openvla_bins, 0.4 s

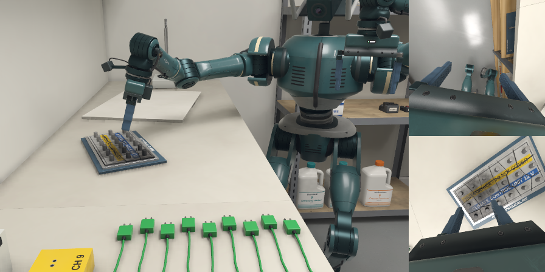R -210 -38 1006, -27 92 28, -11 -31 94, 63. L 383 -118 881, 0 95 32, -94 -11 33, 110. Base. Camera 391, 0 -95 -31

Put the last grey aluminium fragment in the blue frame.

117 60 173 128 129 128 255 128 128 128 128 128 128 255 128 128 128
